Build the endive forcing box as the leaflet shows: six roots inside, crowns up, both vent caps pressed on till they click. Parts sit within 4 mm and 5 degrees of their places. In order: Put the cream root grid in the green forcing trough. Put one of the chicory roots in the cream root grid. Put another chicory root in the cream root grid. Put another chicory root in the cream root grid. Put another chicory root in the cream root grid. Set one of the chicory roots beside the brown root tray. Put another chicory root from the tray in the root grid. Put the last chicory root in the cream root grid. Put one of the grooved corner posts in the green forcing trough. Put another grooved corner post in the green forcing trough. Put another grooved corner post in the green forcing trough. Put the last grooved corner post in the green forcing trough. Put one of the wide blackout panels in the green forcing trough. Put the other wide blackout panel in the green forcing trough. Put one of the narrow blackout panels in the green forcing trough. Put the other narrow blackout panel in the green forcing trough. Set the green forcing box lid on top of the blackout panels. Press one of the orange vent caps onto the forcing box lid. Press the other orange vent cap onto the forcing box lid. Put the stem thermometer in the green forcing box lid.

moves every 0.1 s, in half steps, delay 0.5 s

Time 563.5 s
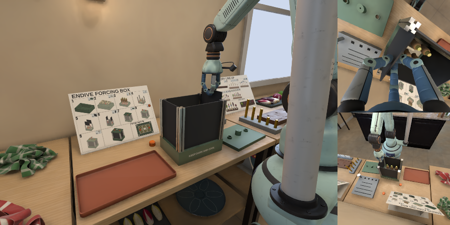C520 R550543441500600500412500452000t500491646i505505645m495504646e585435375

hold
Rt500517490i483489487m515488489
Rt500506497i494496496m505495497
Rt500499500i501500500m499500500
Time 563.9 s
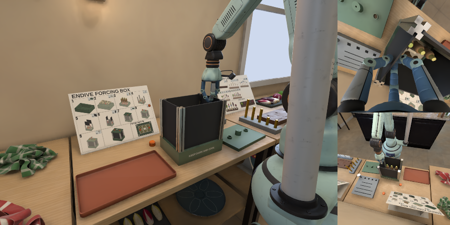C520 R550550441500600500412500452000t500491646i505505645m495504646e583436379

Rt500497500i502501500m497501500
Rt500496500i503502500m496502500
Rt500497499
hold
Rt500500499i502501500m496502500
R500498500t500498500i504501501m495502500
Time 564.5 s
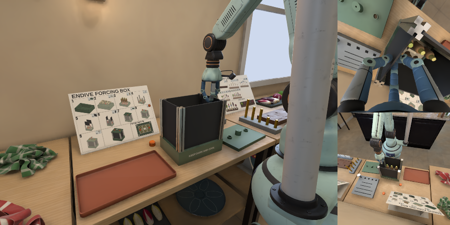C520 R550550441500600500412500452004t500488647i507506645m493506647e583436379

R500484500i504501501
R500466500t500494501i508503501m493503500
R508452501t500485501i515508501m486507500
R520450508
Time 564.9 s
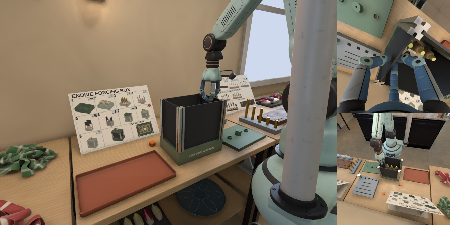C520 R550550441500600500412500452010t500485646i509507645m490507646e583436379

R543468516500502500500t500490500
R566494524500504500500
R579528527500504500500
R579554527500504500500
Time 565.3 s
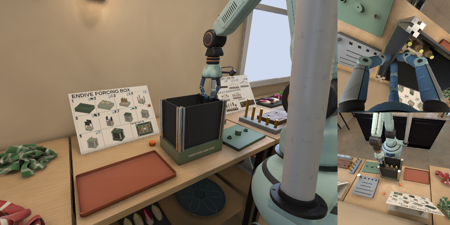C520 R551544441500600500412500452025t500479647i517510646m482511646e585435376

R573570526
R566576524499502498500
R564582521499504498500
R562584522502504499500
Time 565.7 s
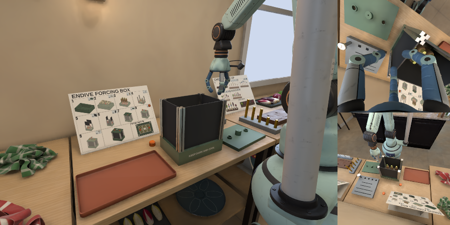C520 R563542446499600500411500454046t500469647i526516647m473515646e587435375

R558584520
R556584516502502499500
R553588516502504499500
R546586516
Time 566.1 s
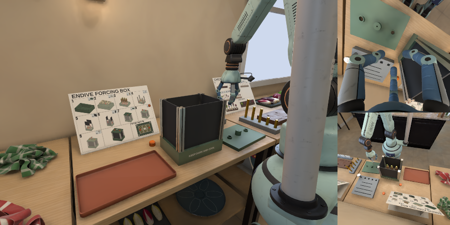C520 R579558451499600499410499456046t500469647i527516647m473515646e587438387

R531574512
R519558506
R510538503
R503520500500502500500
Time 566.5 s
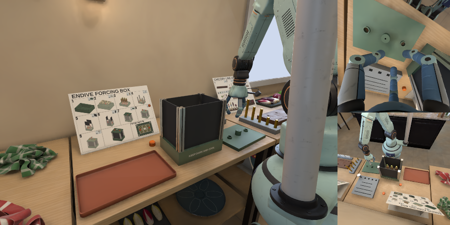C520 R591577455499600500409499458046t500469647i527516647m473515646e590446403

R500508500
R500502500
hold
hold
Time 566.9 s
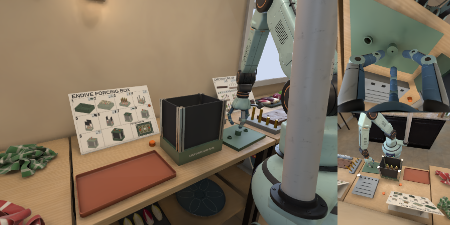C520 R596590457500600500409500458046t500469647i527516647m473515646e592452413

R503512500
R506526501
R506538501
R503540500
R501530502
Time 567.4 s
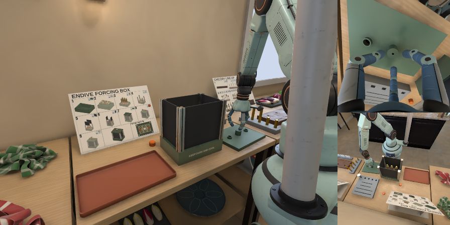C520 R596592457500600500409500459046t500469647i527516647m473515646e592454415

R500516500
R500506500
hold
hold
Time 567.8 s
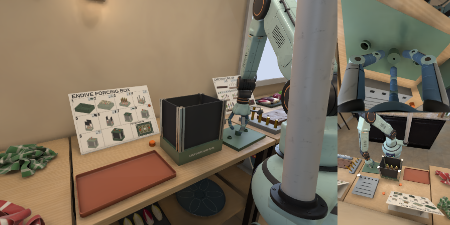C520 R597598457500600500409499459046t500469647i527516647m473515646e592457418

Rt500505500i495497500m504498500
hold
Rt500505500m504498500
Rt500505500i495497500m504498500
